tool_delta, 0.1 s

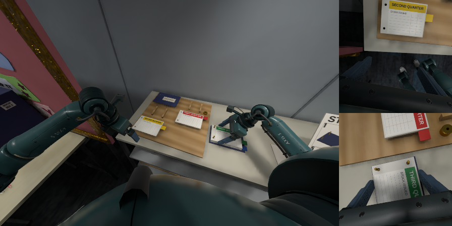R 271 494 348, -45 88 15, 32 1 95, 104. L -186 398 281, 9 98 18, 88 0 -47, 110. Base. Camera 520, 0 70 71, 100 0 0

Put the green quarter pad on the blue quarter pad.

R499500502500500500491 B500500500
